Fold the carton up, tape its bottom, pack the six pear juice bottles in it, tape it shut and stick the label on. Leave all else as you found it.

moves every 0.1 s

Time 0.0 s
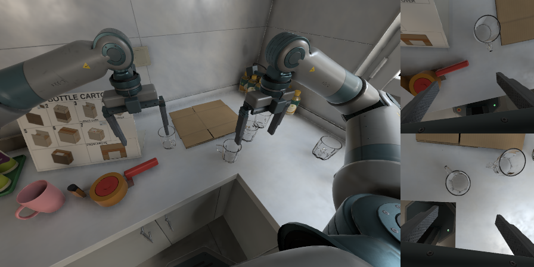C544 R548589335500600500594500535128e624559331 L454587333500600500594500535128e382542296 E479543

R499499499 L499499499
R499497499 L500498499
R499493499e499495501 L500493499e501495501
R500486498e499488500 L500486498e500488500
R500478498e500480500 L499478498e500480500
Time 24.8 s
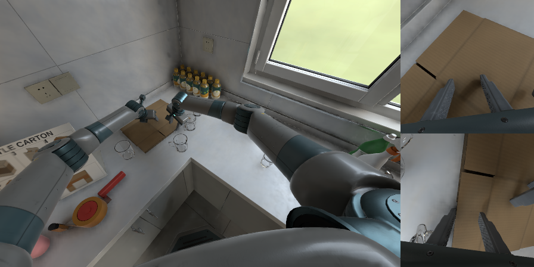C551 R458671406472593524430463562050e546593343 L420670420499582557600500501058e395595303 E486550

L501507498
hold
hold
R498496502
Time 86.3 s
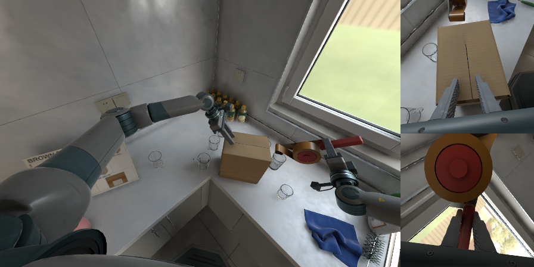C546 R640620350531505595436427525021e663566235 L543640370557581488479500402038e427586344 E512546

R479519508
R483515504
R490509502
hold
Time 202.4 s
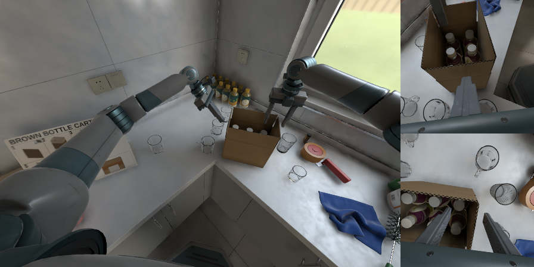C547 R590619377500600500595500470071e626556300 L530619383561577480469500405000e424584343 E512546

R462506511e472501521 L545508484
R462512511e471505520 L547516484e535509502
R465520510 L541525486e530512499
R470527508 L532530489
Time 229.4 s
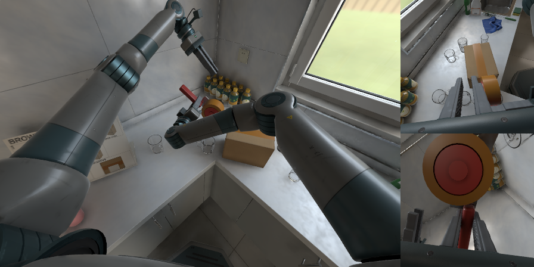C547 R498599402530500595438576519022e553561323 L518569408564574479469500405020e439546349 E512546

hold
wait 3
R502498498
R503498498
hold
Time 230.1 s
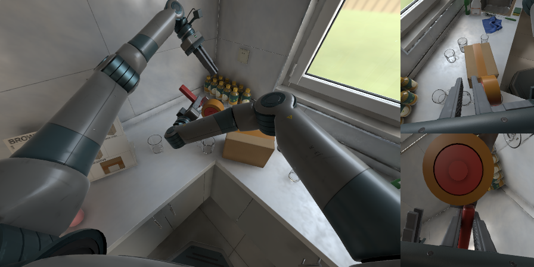C547 R498599402530500595438576519022e552561323 L518569408564574479469500405020e439546349 E512546

R502498498500500498500
hold
hold
hold
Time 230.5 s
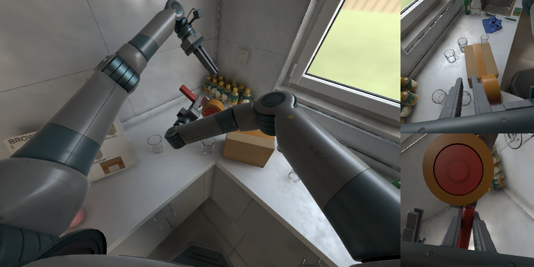C547 R498599402530500595439577519022e553560323 L518569408564574479469500405020e439546349 E512546

B499500502
B497499508
B494497518
B491496528
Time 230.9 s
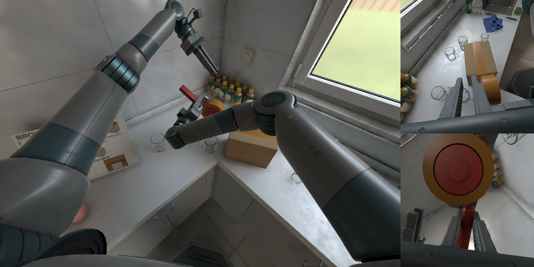C547 R498599402530500595439577519022e553560322 L518570408564574479469500405020e440546349 E512546

B488495537
B485494546
B482492555
B480490562
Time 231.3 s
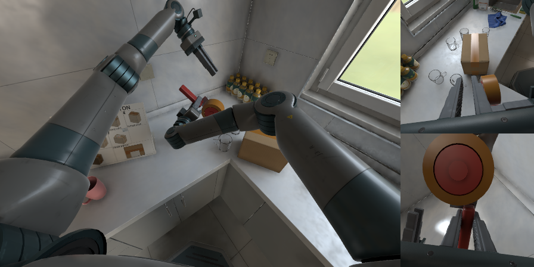C547 R498599402530500595439577519022e555560322 L518569408564574479469500405020e442546351 E512546

B478489568
B476489573
B474488578
B473487582
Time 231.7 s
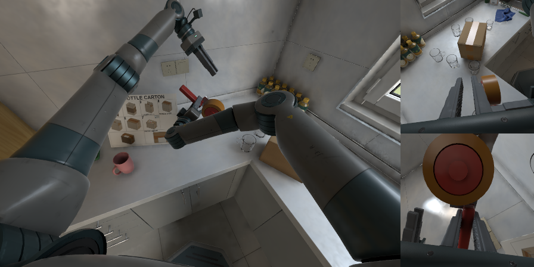C547 R498599402530500595439577519022e556560322 L518569408564574479469500405020e443546352 E512546

B473487584
B473487585
B473487585
B473487584
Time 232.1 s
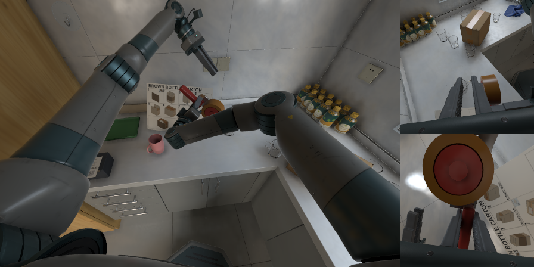C547 R498599402530500595439577519022e556560323 L518569408564574479469500405020e443546352 E512546

B474487581
B475488577
B477489572
B478490566
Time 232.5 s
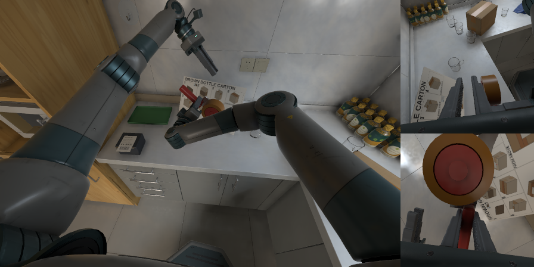C547 R499599402530500595439577519022e555560323 L518569408564574479469500405020e442546352 E512546

B480491560
B483493553
B486494544
B489495535
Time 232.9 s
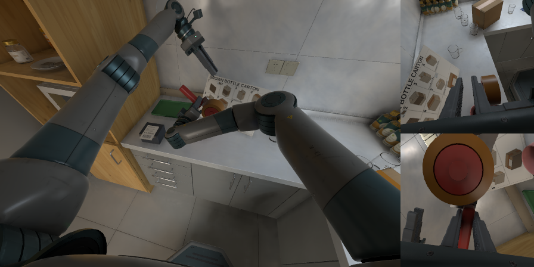C547 R499599402530500595439577519022e554561323 L518569408564574479469500405020e441546351 E512546

B492496525
B495498516
hold
hold
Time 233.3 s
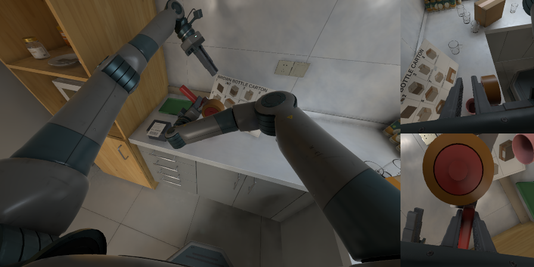C547 R498599402530500595439577519022e553561323 L518569408564574479469500405020e439546349 E512546

hold
hold
hold
R502497497 L499498497
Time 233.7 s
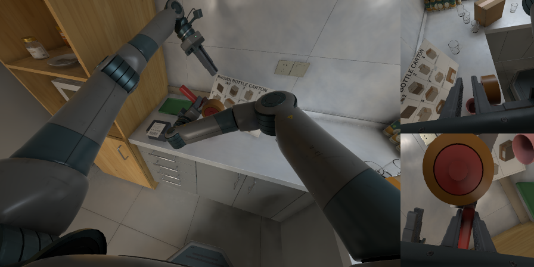C547 R498599402530500595439577519022e553560323 L518569408564574479469500405020e439546349 E512546

R511497496 L490496499
R525496494 L478493502
R546494490 L457488507
R563492486500501500500 L441484510
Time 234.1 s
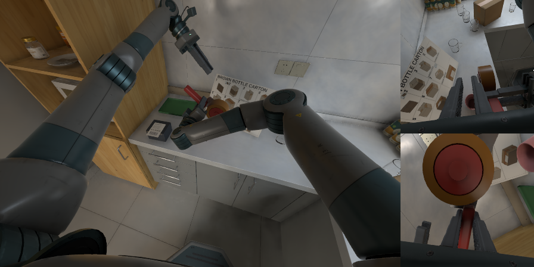C547 R506599400530500595439577519022e558559323 L510568410564574479469500405020e437545348 E512546

R575489486499503503500 L433484510501499501500
R576487488497507507500 L436488507503498501504
R564488493496510512500 L448501500506496503500
R549490498495512514500 L459512494508494505497e446520491
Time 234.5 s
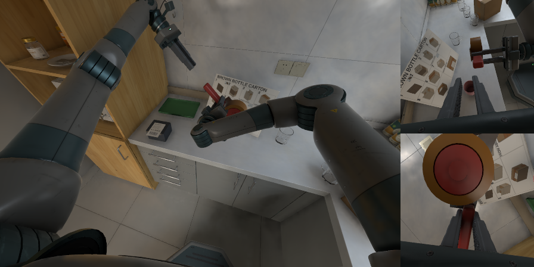C547 R527596397536506593434572521022e577555322 L491565413563576483472503404024e426543348 E512546

R537492501495513516500 L467520490510493506500e441526487
R531493503495513516500 L471523488511492506500e441525485
R530496502495514518500 L472530485513491507500
R533499501494516519500 L473536481515489508500
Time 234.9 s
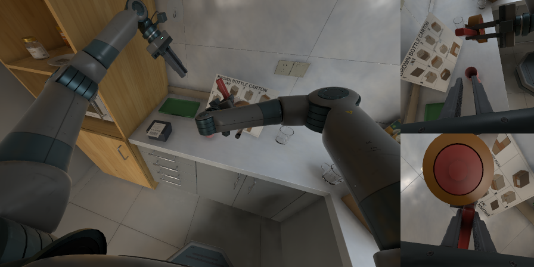C547 R538595398546519587425560527022e585556321 L482573410558581499480513403021e407551343 E512546

R534503500494518521500 L472540478518487509504
R537507499493520524500 L468546475520485510500
R538512497493522526500 L464551473522484512500
R540517495493525529500 L460557470524483513500
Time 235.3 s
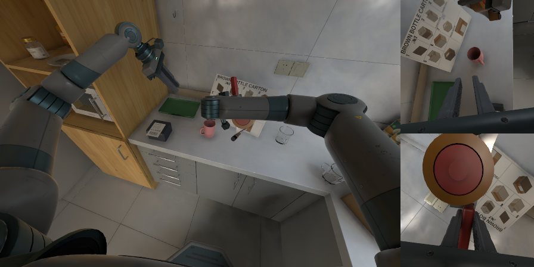C547 R548597399556539573419541541022e589559319 L471588404546585526493533406025e385560332 E512546

R542524493493528531500 L457560467527481514500
R542528491493530533500 L456562465528481515504
R539532489494531532500 L456560464528481514500
R536534487494531532500e513522492 L456558464528481514500
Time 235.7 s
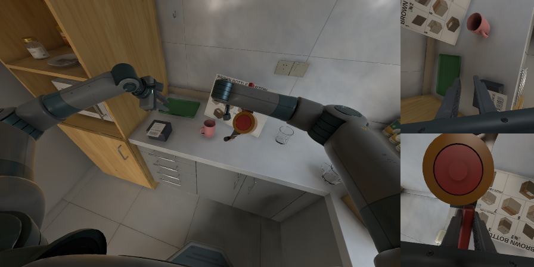C547 R561606397558563551425517564022e594567317 L457608394524578558505559419029e368569318 E512546

R532536486494532531500e513512493 L456556465528481514500
R530537485494532530500e518502492 L456554465528481514503
R527540485494533530500e518504491 L456552466528481514500
R525543484495533530500 L458552466528481514500
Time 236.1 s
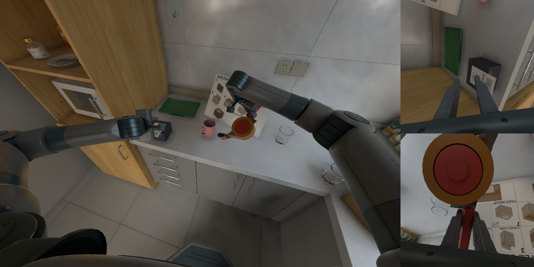C547 R570619393548583529449500586022e599570315 L443626384500559580509580441032e362580307 E512546

R523549484495535530500 L464555475523484511500
R522554484495537531500 L474558487517488508500
R521563485494539531500 L483553498511492505500e512534493
R520569486494539531500 L490544504
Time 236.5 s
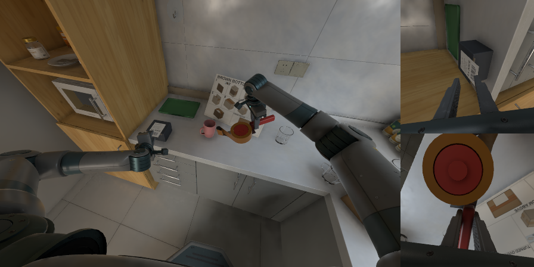C547 R576636388525596509487494599022e604579311 L435643381485543589508590457032e364594301 E512546

R517570488494535527500 L495529504
R514567490495529522500
R509557492497520516500 L500505500500500501500
R505547495499512510500
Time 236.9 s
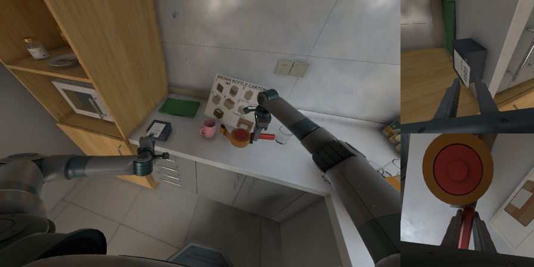C547 R580657386504600499519500598022e605591305 L434649381483542589508591459032e365598301 E512546

R502538497
R500533498
R500526498
R500519498
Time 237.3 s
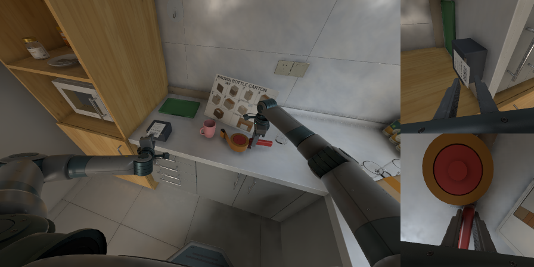C547 R581668385502600499522500598022e603596304 L434649382483542589508591459032e366598301 E512546

R500511499
R500505499500500502536
hold
hold
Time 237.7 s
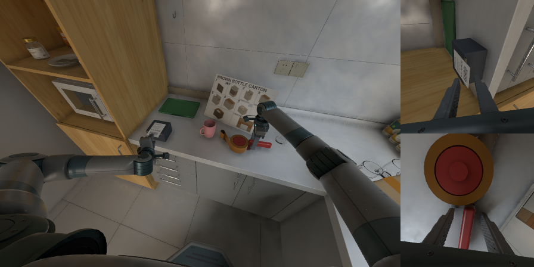C547 R581670386501600500522500598058e603597304 L434649382483542589508591459032e366598302 E512546

hold
hold
R501491498
R501479498
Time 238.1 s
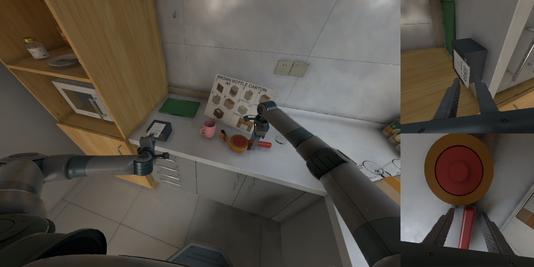C547 R581670386500600499522501598058e603598303 L434649382483542589508591459032e366598301 E512546

R501459498
R501442499
R501440499
R500449498e508476507
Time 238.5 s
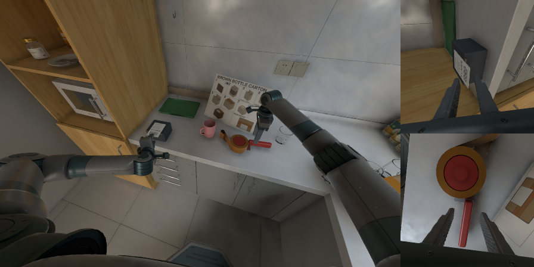C547 R581654386500600500522500598058e606592304 L434649382483542589508591459032e366598301 E512546

R500467498
hold
hold
hold
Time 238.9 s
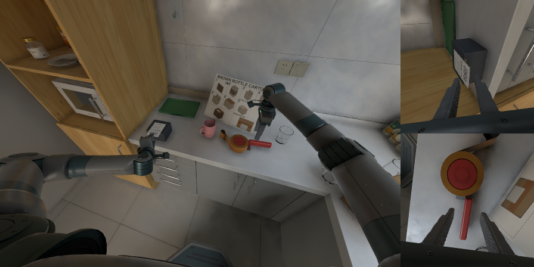C547 R581648386500600500522500598058e608588305 L434649382483542589508591459032e365598301 E512546

hold
hold
hold
L500499500
R500499499
hold
L500499500
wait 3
R501489499 L499500504
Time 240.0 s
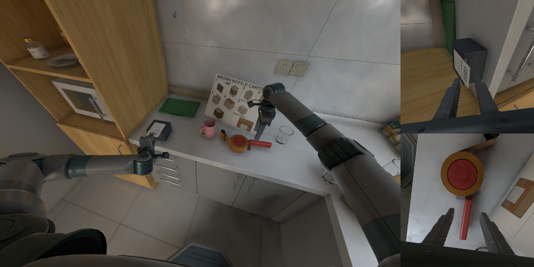C547 R580648386500600499522500598058e608588305 L433649382483542589508591459032e365597301 E512546

R501477497501501501503 L498503509
R505465487501502502500 L497507518
R510458474502505505492 L496511524
R518457456503507508500e553494467 L496511524500501500500
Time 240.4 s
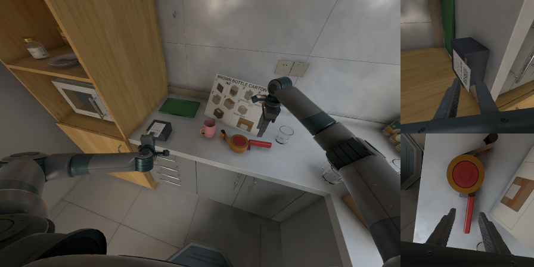C547 R582638382498600501525499597051e612586304 L432651388483542589508591459032e366598302 E512546

R524459441504510510495e567496451 L497508519
R528461430505511512500e574494439 L498504511
R529463425505512513496e574490431 L500501504500500500469
R529464423504512514500e569489426
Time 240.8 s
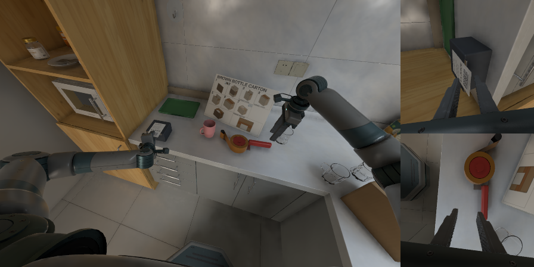C547 R590626362487599509536496593042e633585287 L431653392484542589507591459032e367598303 E512546

R529464423504512514495
R528464423504512514500 L500498499
R528463424504512514497 L500495498
R528463425504512514500 L499490496
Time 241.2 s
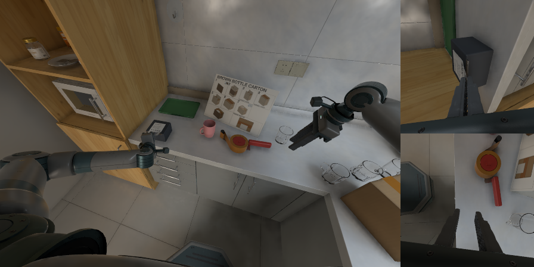C547 R598616340475595517548497588034e652581262 L431652392484541590507591459003e367598303 E512546

R527465430504511513500 L498487493
R522471442503509511500 L498475491
R515478456502506508500 L498460490
R508486473501504506500 L500445491498501500500e489473504
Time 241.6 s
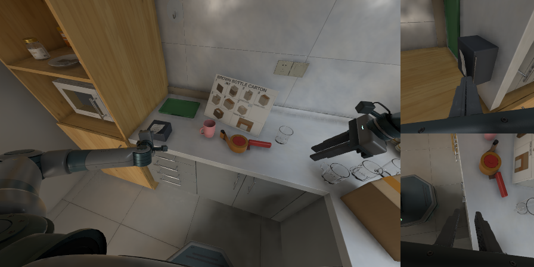C546 R605607323467591523556499583034e662574237 L431644390484542589507591459000e365595303 E512546

R504493487500502503503 L505440491496504501500e489468506
L518449489489509505500
R500498498500500500497 L532464485483516508500
L547479481477523511500
